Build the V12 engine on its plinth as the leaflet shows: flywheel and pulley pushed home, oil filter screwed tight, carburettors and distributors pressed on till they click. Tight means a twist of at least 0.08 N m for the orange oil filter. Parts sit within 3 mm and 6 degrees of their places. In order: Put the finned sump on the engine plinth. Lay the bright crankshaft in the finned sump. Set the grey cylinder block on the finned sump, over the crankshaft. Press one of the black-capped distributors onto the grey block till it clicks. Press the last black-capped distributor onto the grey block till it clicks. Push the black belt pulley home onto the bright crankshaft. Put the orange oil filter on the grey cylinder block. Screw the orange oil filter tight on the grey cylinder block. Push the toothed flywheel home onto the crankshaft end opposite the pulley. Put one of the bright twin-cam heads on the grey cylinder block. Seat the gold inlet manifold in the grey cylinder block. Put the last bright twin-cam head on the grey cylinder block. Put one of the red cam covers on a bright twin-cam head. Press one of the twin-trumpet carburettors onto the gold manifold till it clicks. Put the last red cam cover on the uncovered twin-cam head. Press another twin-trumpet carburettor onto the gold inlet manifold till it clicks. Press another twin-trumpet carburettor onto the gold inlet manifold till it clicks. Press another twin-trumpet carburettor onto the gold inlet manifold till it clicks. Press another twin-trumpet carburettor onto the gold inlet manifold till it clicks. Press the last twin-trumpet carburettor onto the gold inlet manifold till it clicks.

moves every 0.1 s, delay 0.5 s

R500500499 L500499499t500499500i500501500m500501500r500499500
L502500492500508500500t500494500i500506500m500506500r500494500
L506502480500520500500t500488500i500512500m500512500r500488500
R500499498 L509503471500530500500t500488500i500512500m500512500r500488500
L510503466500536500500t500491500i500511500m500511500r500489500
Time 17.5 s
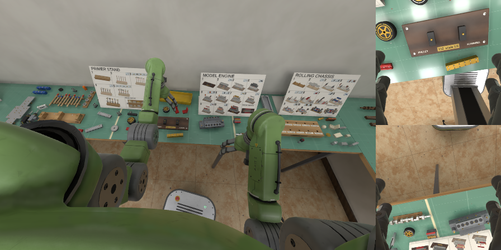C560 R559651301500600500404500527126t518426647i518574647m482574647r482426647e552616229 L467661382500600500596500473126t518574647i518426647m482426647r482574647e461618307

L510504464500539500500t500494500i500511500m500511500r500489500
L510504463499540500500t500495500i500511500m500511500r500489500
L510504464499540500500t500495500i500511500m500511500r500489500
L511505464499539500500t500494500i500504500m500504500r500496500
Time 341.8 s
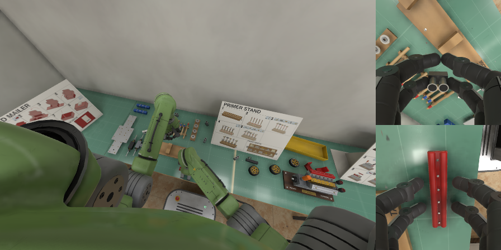C560 R502711297500600500470500405034t518475647i518525647m482525646r482475646e548637236 L480667334500600499414499449008t518514645i518490644m482482646r482518646e459621263

Rr500500501 Lt500498500i500504499m500519493r500481493
Lt500504502i500494503m500509497r500491497
Lt500509504i500488505m500502500r500498500
Lt500507503i500490504m500503499r500497499
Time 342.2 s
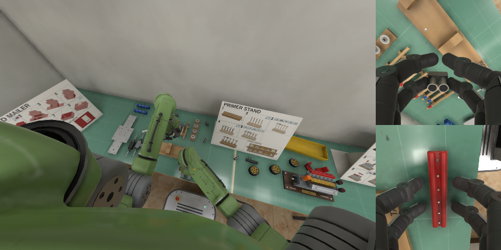C560 R502711297500600500470500405034t518475647i518525646m482525646r482475646e548637236 L480667334500600499414499449000t518509642i518496640m482483646r482517646e459621263

Lt500499499i500501499m500512495r500487495
Rr500499500 Lt500489495i500514493m500521491r500479491
Li500515493m500521491r500478491
Lr500479491
Lt500498500i500504499m500519493r500481493
Lt500505502i500494503m500509497r500491497
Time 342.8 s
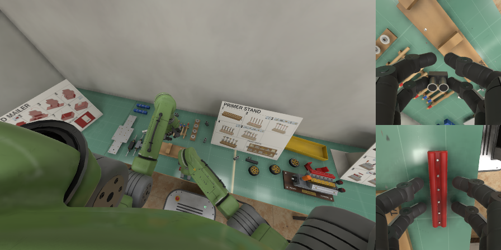C560 R502711297500600500470500405034t518475647i518525647m482525647r482475647e548637236 L480667334500600499414499449013t518516645i518487645m482481646r482518646e459621263

Lt500509504i500488505m500502500r500498500
hold
Rr500499501 Lt500501500i500498500m500509497r500491497
Lt500491496i500511495m500518493r500482493
Lt500488494i500517492m500522490r500478490
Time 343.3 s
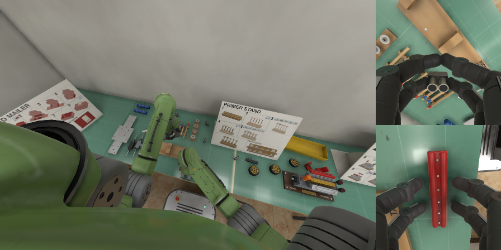C560 R502711297500600500470500405034t518475647i518525646m482525646r482475646e548637236 L480667334500600499414499449000t518509643i518496641m482482646r482517646e459621263

Lt500491496i500513494m500521491r500479491
Li500506497
Lt500503502i500497502m500512496r500488496
Lt500509504i500488505m500502500r500498500
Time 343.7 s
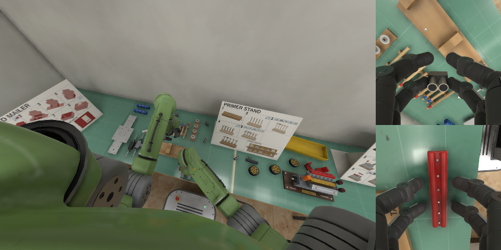C560 R502711297500600500470500405034t518475647i518525646m482525646r482475646e548637236 L480667334500600499414499449012t518515645i518487644m482482646r482518646e459621263

Lr500498499
Rt500504500i500496500m500496500r500504500 Lt500502501i500496501m500508497r500492497
R500500499t500510500i500491500m500491500r500510500 Lt500492497i500510496m500517493r500483493
Rt500502499i500497499m500497499r500504499 Lt500488495i500516493m500522491r500478491
Rt500504499i500493498m500493498r500508498 Lm500521491
Rt500504499i500493498m500493498r500508498 Lt500496498i500507497r500479491
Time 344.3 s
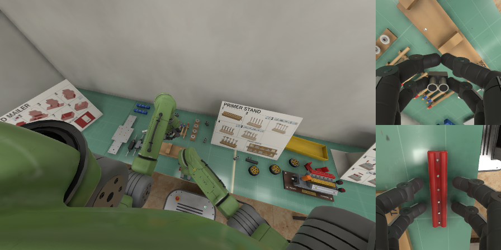C560 R502711297500600500470500405034t518475647i518525647m482525647r482475647e548637236 L480667334500600499414499449007t518514645i518491643m482482646r482518646e459621263

Lt500501500i500501500m500515494r500485494
Lt500507503i500491504m500505499r500495499
Ri500496499 Lt500509503i500488504m500502499r500498499
Lt500506502i500490503m500504499r500497499
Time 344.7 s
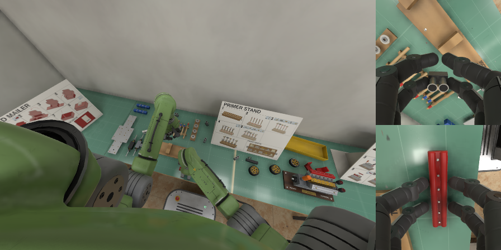C560 R502711297500600500470500405022t518482647i518519646m482519647r482480647e548637236 L480667334500600499414499449000t518509643i518495641m482482646r482517646e459621263

Lt500497498i500503498m500513495r500487495
Lt500489495i500515493m500521491r500479491
Lt500489495i500516493m500521491r500478491
Lt500493497r500479491
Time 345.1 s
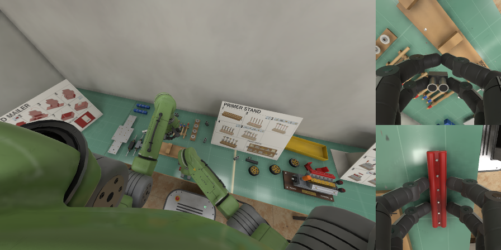C560 R502711297500600500470500405019t518482646i518517646m482517646r482483646e548637236 L480667334500600499414499449003t518512644i518493643m482482646r482518646e459621263

Lt500497499i500504498m500520492r500480492
Lt500504502i500495503m500510497r500490497
Lt500509504i500487505m500502500r500498500
Li500489504
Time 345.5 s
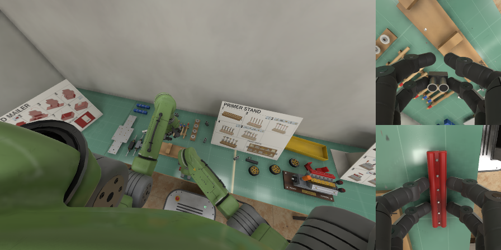C560 R502711297500600500470500405019t518482646i518517646m482517646r482483646e548637236 L480667334500600499414499449000t518509642i518495641m482482645r482517646e459621263

Lt500501501i500498501m500509497r500491497
Lt500491496i500511495m500518492r500482492
Lt500488495i500516493m500522491r500478491
Lr500479491
Lt500496498i500506497
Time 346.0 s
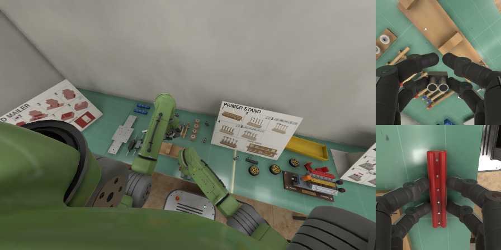C560 R502711297500600500470500405019t518482646i518517646m482517646r482483646e548637236 L480667334500600499414499449012t518516645i518488644m482481646r482518646e459621263

Lt500503501i500496502m500511496r500489496
Lt500509504i500488505m500502500r500498500
Lt500508503
Lt500503501i500496502m500507498r500493498
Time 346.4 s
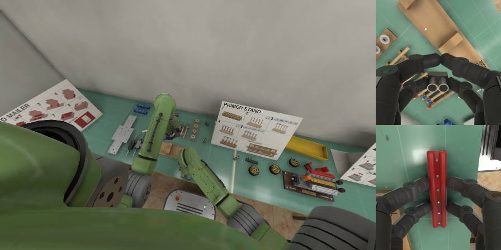C560 R502711297500600500470500405019t518482646i518517646m482517646r482483646e548637236 L480667334500600499414499449000t518508642i518496641m482482646r482517646e459621263

Lt500493497i500509496m500516494r500484494
Lt500488495i500517492m500522490r500478490
Li500514493
Lt500495498i500507497m500521491r500479491
Lt500499499i500502499m500517493r500483493
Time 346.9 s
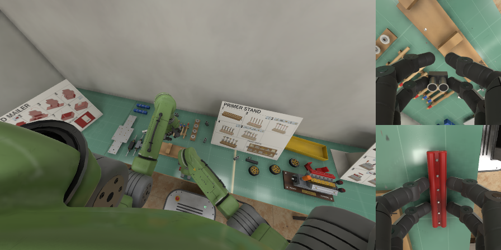C560 R502711297500600500470500405019t518482646i518517646m482517646r482483646e548637236 L480667334500600499414499449014t518516645i518486645m482481646r482518646e459621263

Lt500506502i500492503m500507498r500493498
Lt500509503i500488504m500502499r500498499
Li500489504
Lt500501501i500499501m500508497r500492497
Lt500492497i500511496m500517494r500483494
Lt500488495i500517493m500522491r500478491
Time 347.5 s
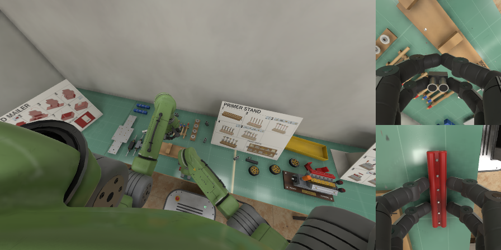C560 R502711297500600500470500405019t518482646i518517646m482517646r482483646e548637236 L480667334500600499414499449000t518509642i518496641m482482646r482517646e459621263

hold
Lt500495498i500507496
Lt500500501i500499500m500515494r500485494
Lt500507503i500490504m500505499r500495499
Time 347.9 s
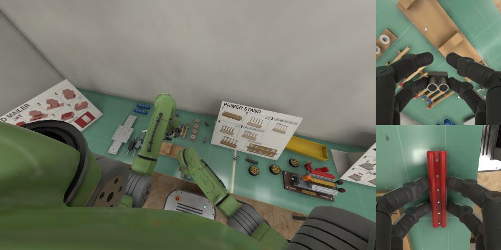C560 R502711297500600500470500405019t518482646i518517646m482517646r482483646e548637236 L480667334500600499414499449013t518516645i518487644m482482646r482518646e459621263

Lt500508504i500488505m500502500r500498500
Lt500507502i500491503m500503499r500497499
Lt500497498i500504498m500513495r500487495
Lt500489495i500516493m500521491r500479491
Lt500489495i500516493m500522491r500478491
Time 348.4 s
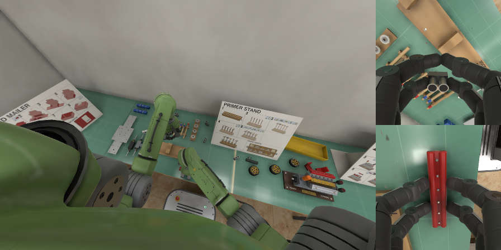C560 R502711297500600500470500405019t518482646i518517646m482517646r482483646e548637236 L480667334500600499414499449000t518509643i518496641m482482645r482517646e459621263

Lt500493497i500510495m500521491r500479491
Lt500500501i500500501m500515494r500485494
Lt500507503i500490504m500505499r500495499
Lt500508503i500488504m500502499r500498499
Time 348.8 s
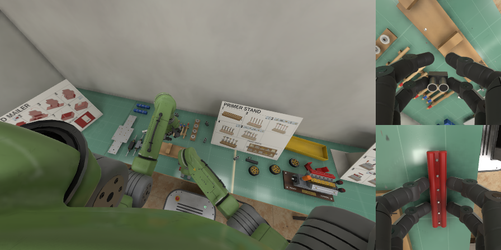C560 R502711297500600500470500405019t518482646i518517646m482517646r482483646e548637236 L480667334500600499414499449009t518514644i518489643m482482646r482518646e459621263

Li500491503m500503499r500496499
Lt500497498i500504498m500513495r500487495
Lt500489495i500515493m500521491r500479491
Li500516493m500522491r500479491
Li500510495
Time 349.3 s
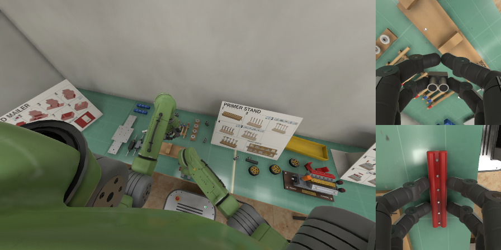C560 R502711297500600500470500405019t518482646i518517646m482517646r482483646e548637236 L480667334500600499414499449003t518512644i518492643m482482646r482518646e459621263

Lt500500501i500500501m500515495r500485495
Lt500507503i500490504m500505499r500495499
Lt500509504i500488505m500502500r500498500
Lt500504502i500494503m500507498r500493498
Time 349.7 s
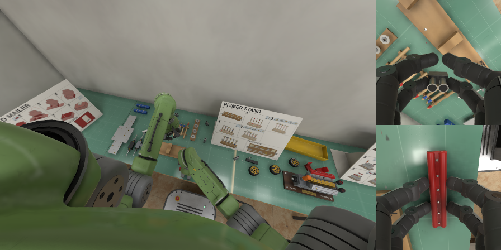C560 R502711297500600500470500405019t518482646i518517646m482517646r482483646e548637236 L480667334500600499414499449000t518509642i518496640m482482645r482517645e459621263

Lt500494498i500507497m500516494r500484494
Lt500488495i500516493m500522491r500478491
hold
Lt500495498i500507497r500479491
Lt500500499i500501500m500516494r500484494
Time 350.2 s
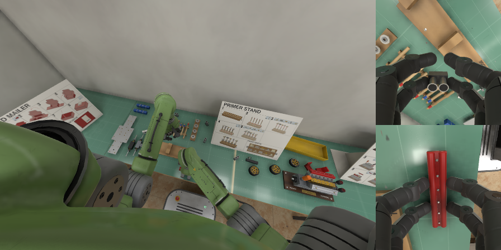C560 R502711297500600500470500405019t518482646i518517646m482517646r482483646e548637236 L480667334500600499414499449013t518516645i518487645m482482646r482518646e459621263

R501491499 Lt500507502i500491503m500506498r500494498
R502478499 Lt500509503i500488504m500502499r500497499
R511470501500506500500 Lr500497499
R525471503500516500500 Lt500498500i500502499m500512496r500488496
R536474506500524499500 Lt500489496i500515494m500521492r500480492
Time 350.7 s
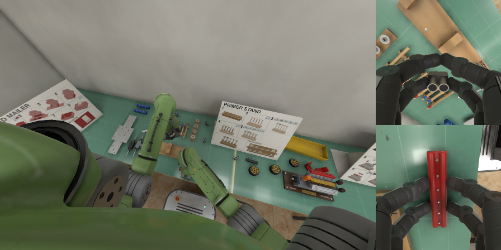C560 R502711297500600500470500405019t518482646i518517646m482517646r482483646e548637236 L480667334500600499414499449000t518508643i518496641m482483646r482518646e459621263

R542476507500527499500 Lt500488495i500517493m500522491r500478491
R544477507500528499500 Li500511495
R545477507500529499500 Lt500496498r500479491
R544477508499529499500 Lt500503501i500496502m500511496r500489496
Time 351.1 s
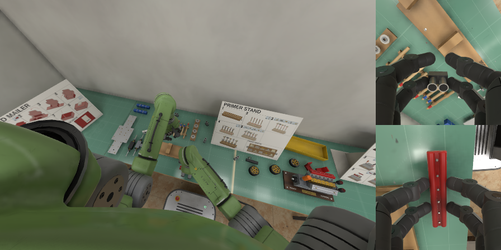C560 R506702297499600500463500407019t518483646i518517646m482517646r482483646e551635233 L480667334500600499414499449015t518517645i518486645m482481646r482518646e459621263

R544477508499529499500 Lt500510503i500487504m500502499r500497499
R545477508500528499500 Lt500509503i500488504
R545478507500528499500 Lt500503501i500495502m500507498r500493498
R545478507500529499500e498490506 Lt500492498i500509497m500516494r500484494e500501500
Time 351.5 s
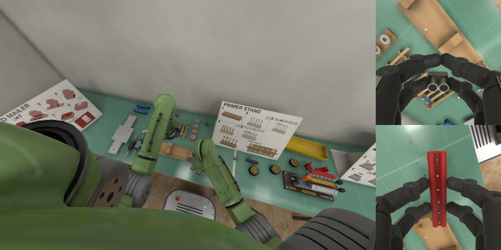C560 R523692300499600500430500429019t518483646i518517646m482517646r482483646e553633228 L480667334500600499414499449000t518508642i518497641m482483646r482518646e458621263

R545477508500529499500 Lt500487495i500517493m500522491r500478491
R543478507499528499500 Lt500490496
R541479507499526499500 Li500508496r500479491
R536481506500523498500 Lt500500499i500501500m500516494r500484494
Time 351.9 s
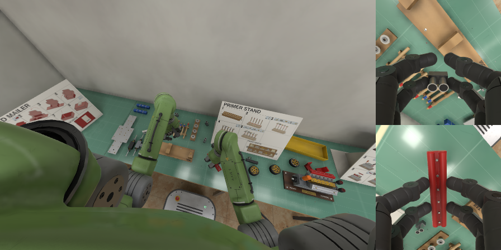C560 R542682304499600500407499463019t518483646i518517646m482517646r482483646e552630228 L480667334500600499414499449014t518517645i518486644m482481646r482518646e459621263

R528485504500518498500 Lt500507502i500491503m500506498r500494498
R518491502500511499500 Lt500509503i500488504m500502499r500498499
R507496500500505500500 Li500489504
R501499499 Lt500498500i500503499m500512496r500488496
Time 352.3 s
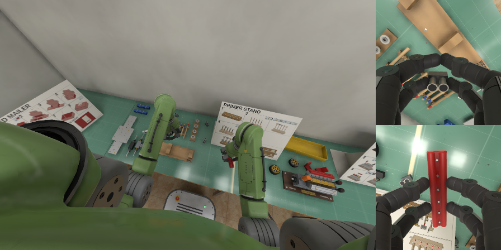C560 R561673307499600500400499504019t518483646i518517646m482517646r482483646e552627233 L480668334500600499414499449000t518508642i518496641m482482646r482517646e458622263

R500499499500500499500 Lt500489496i500515494m500521492r500480492
Lt500488495i500517493m500522491r500478491
Li500511495r500479491
Lt500497499i500505498m500520492r500480492
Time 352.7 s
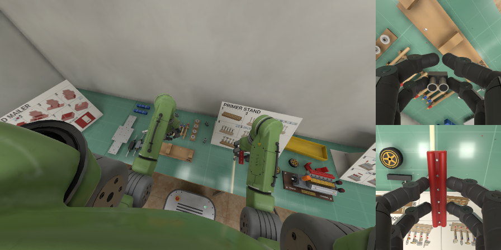C560 R571668308500600500404499527019t518483646i518517646m482517646r482483646e553626236 L480668334500600499414499449011t518515645i518488644m482481646r482518646e458622263

Lt500504502i500494502m500510497r500490497
Lt500509503i500487504m500502499r500497499
Li500488504
Lt500502500i500497501m500508497r500492497
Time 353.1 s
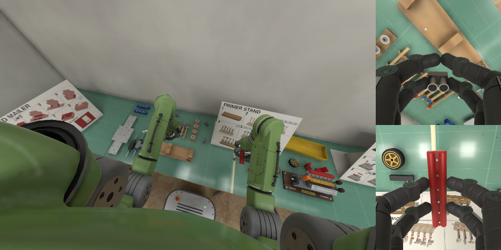C560 R572668308500600500404500527019t518483646i518517646m482517646r482483646e553625236 L480668334500600499414499449000t518509642i518497641m482483645r482518646e458622263

Lt500492497i500511496m500517494r500483493
Lt500488495i500517493m500522491r500478491
Lr500479491
Lt500496498i500507497
Lt500500501i500500501m500515494r500485494
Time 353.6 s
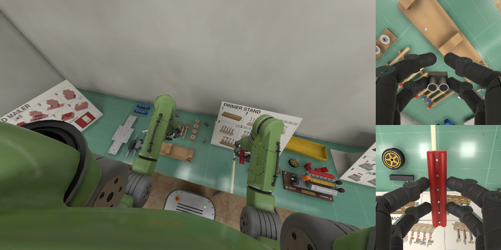C560 R572668308500600500404500527019t518483646i518517646m482517646r482483646e553625236 L480668334500600499414499449014t518516645i518486644m482481646r482518646e458622263

Lt500507503i500490504m500505499r500495499
Lt500508503i500488504m500502499r500498499
Lt500506502i500492503m500504499r500496499
Lt500496499i500505498m500514495r500486495
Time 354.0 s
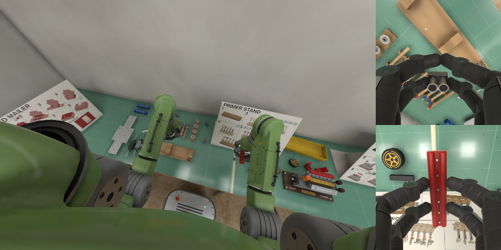C560 R572668308500600500404500527019t518483646i518517646m482517646r482483646e553625236 L480668334500600499414499449000t518509642i518496641m482482645r482517646e458622263

Lt500489495i500516493m500522491r500478491
hold
Lt500494497i500509495
Lt500501501i500499501m500514495r500486495
Lt500508503i500489504m500504499r500496499 B500498500
